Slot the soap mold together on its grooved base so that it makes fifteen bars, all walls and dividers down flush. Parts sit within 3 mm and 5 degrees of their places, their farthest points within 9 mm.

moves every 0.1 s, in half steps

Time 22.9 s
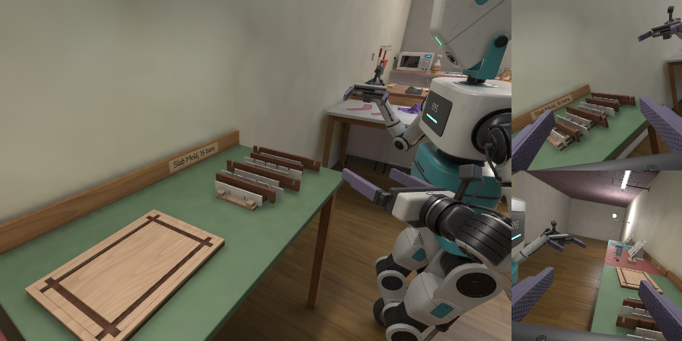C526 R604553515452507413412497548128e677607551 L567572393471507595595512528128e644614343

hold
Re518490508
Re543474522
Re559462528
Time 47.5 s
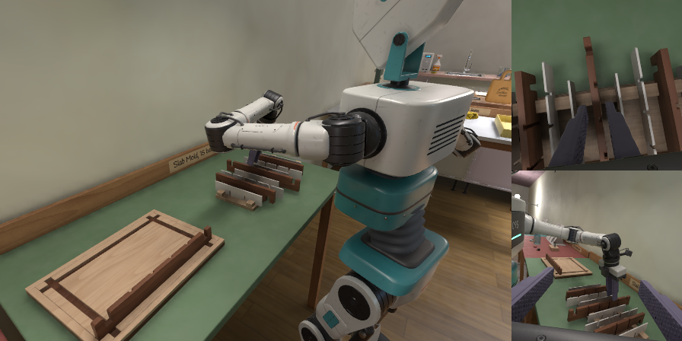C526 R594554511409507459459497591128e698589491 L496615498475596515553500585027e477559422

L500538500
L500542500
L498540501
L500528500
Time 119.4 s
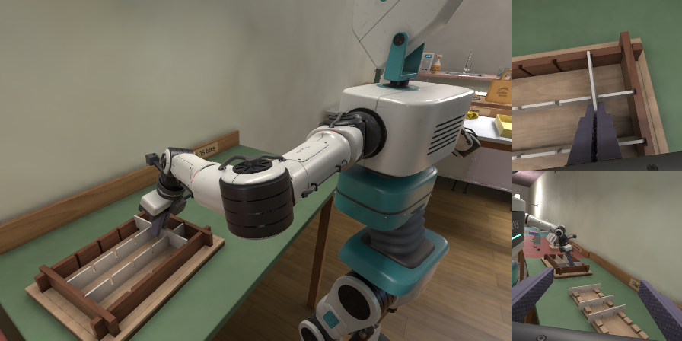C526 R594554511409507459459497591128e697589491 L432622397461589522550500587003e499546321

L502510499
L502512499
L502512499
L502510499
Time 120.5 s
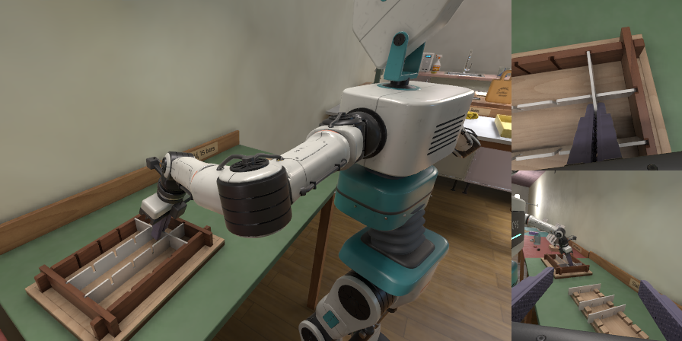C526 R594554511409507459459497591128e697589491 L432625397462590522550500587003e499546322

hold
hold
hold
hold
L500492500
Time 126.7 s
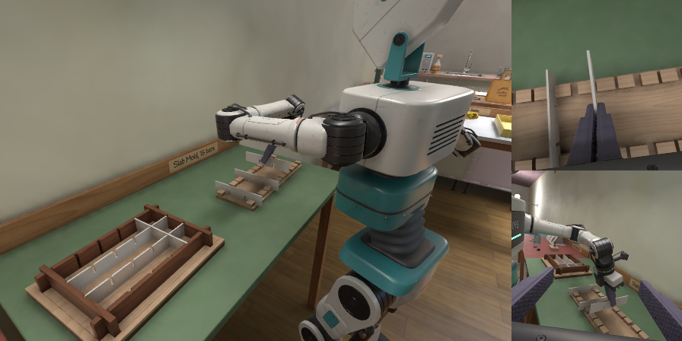C526 R594554511409507459459497591128e697589491 L508614502464590522552500585003e482555431

L475476475
L450490455
L430498438
L418500423
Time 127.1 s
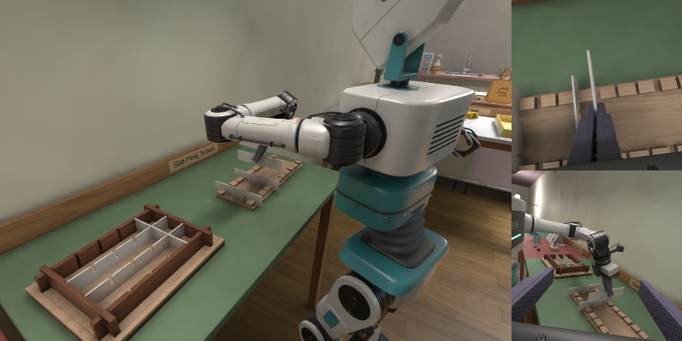C526 R594554511409507459459497591128e697589491 L498610493464590522552500585003e475553420

L413500416e454490385
L414500414
L415500411
L417500411
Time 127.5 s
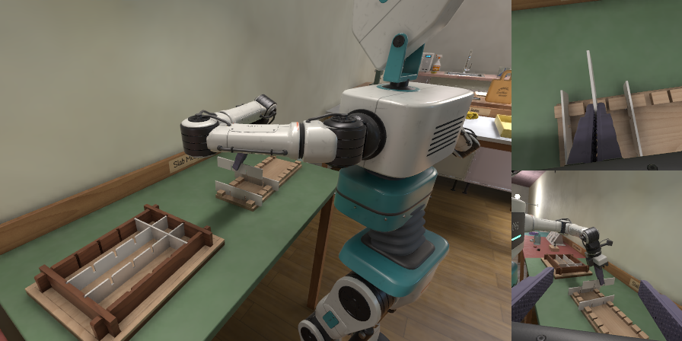C526 R594553511409507459459497591128e697589491 L479610474464590523552500585003e467552393

L420500407500498500500
L423500406
L425500405e521488380
L426500402498498501500e530486382
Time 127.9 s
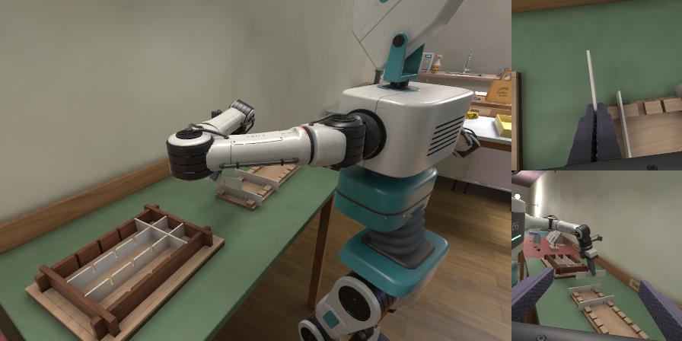C526 R594553511409507459459497591128e697589491 L462610454464590523552500586003e469551365

L430500401
L436500399
L437500396500498500500
L440500393
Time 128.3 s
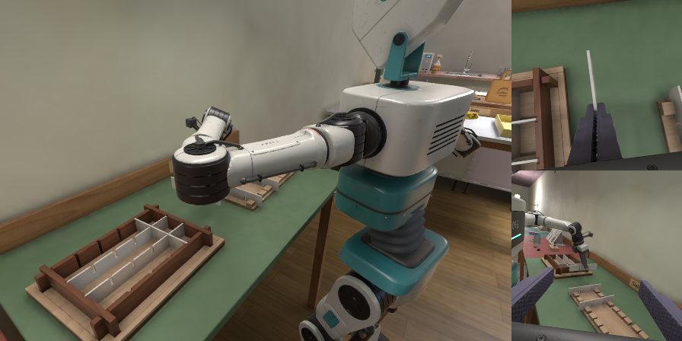C526 R594554511409507459459497591128e697589491 L447611431463590522551500586003e479549342

L442500392
L444500393
L447498390498498501500e562496439
L449500389e558500451
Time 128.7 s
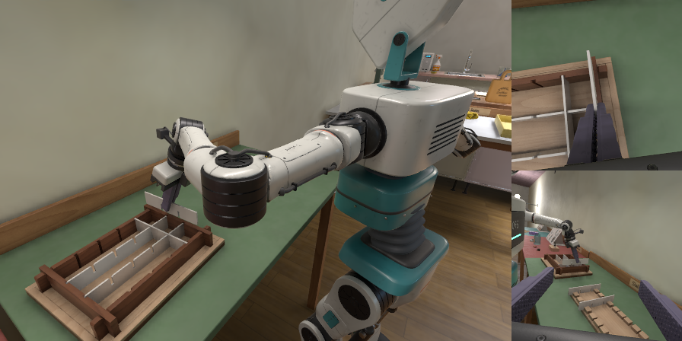C526 R594554511409507459459497591128e697589491 L435610407463590521550500586003e494546326

L453500394e553498460
L461502408e542496470
L469504428e530500479
L480508456e517500489
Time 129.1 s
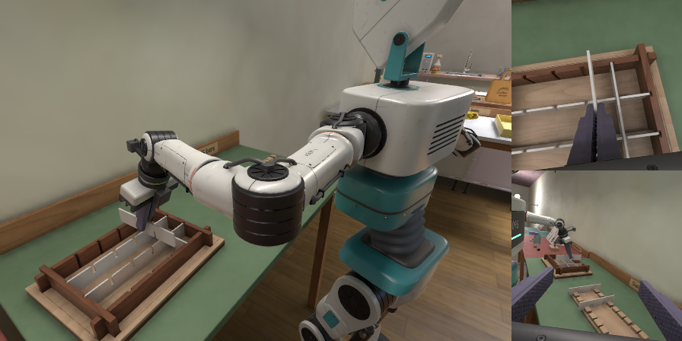C526 R594553511409507459459497591128e697589491 L426611387463591521550500586003e503546319

L491512482
L498512494
L500508500
L500504500
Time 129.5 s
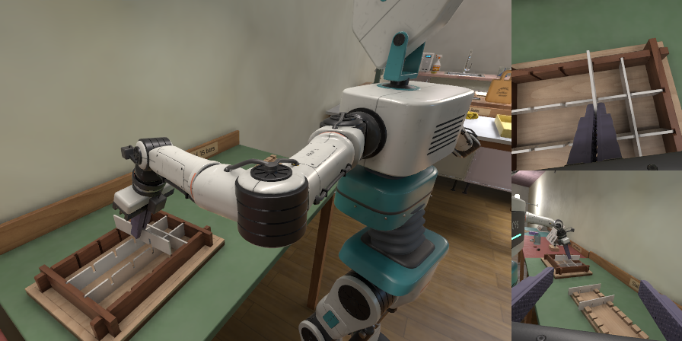C526 R594554511409507459459497591128e697589491 L425613385463591521550501587003e504546318

hold
L500500500502500499500
hold
hold
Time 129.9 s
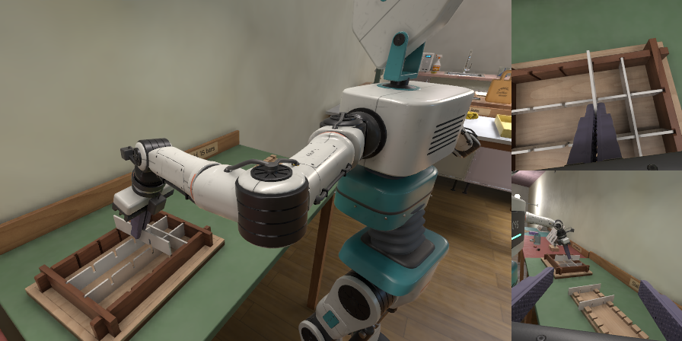C526 R594554511409507459459497591128e697589491 L425613385463590522550500586003e504546318

L500504500
L500508500
L500512500
L500516500
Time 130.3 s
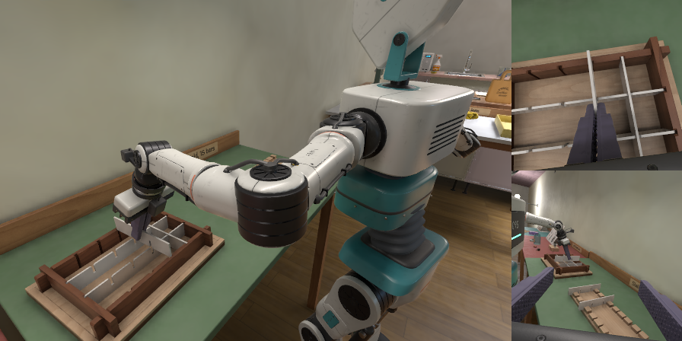C526 R594554511409507459459497591128e697589491 L425615385463590522550500587003e504546318

L502520499
L502520499
L502520499
L502520499
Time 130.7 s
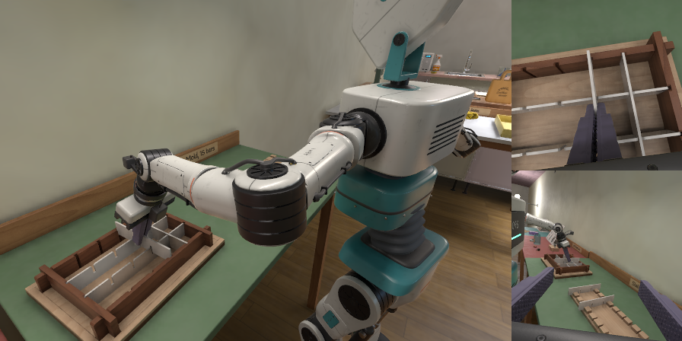C526 R594554511409507459459497591128e697589491 L425619385463590522550500586003e503546319

L502520499
L502520499
L502518499
L502514499
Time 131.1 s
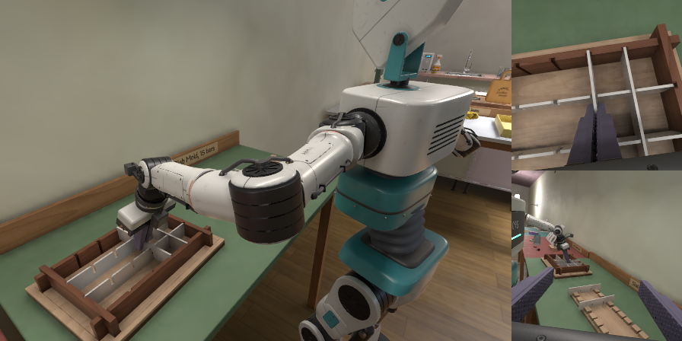C526 R594554511409507459459497591128e697589491 L425623385463590522550500586003e502546319

L502512499
L502508499
hold
hold
hold
L501504497500500500513
L501502497
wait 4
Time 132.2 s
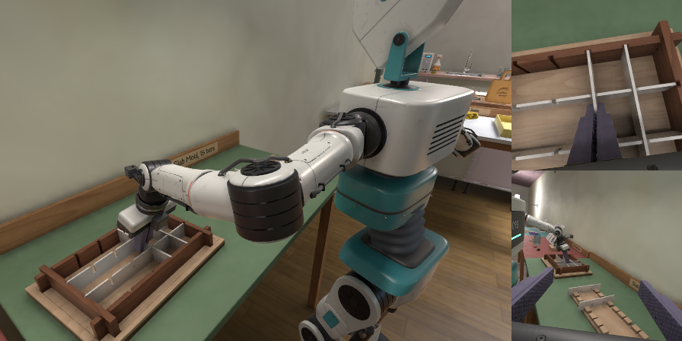C526 R594554511409507459459497591128e697589491 L425625385463590522550500587003e502545319

hold
hold
hold
L499498503
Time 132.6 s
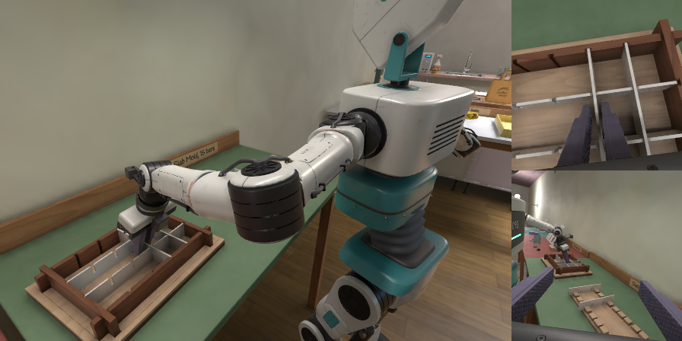C526 R594554511409507459459497591128e697589491 L425625384463591521550500587016e502545319

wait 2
L500500500
L500498500
L500492500
L500484500
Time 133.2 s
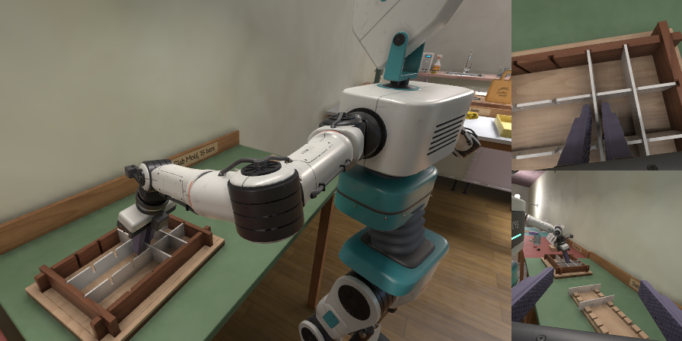C526 R594554511409507459459497591128e697589491 L425624385463590522550500586016e502545319

L500466500
L501450502e507508495
L502448506
L506458515
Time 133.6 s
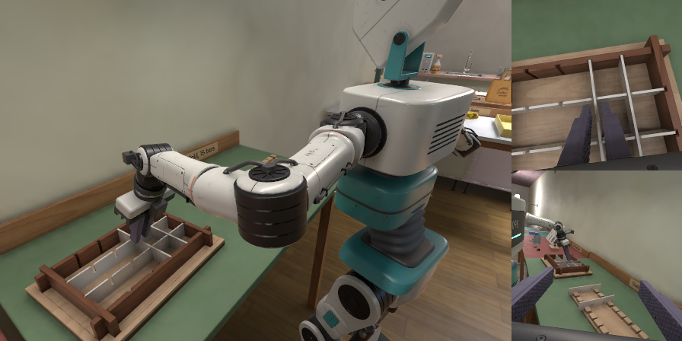C526 R594553511409507459459497591128e697589491 L425615385463590522550500586016e504546318

L516476539
L527492567500500500503
L536500591
L544502605
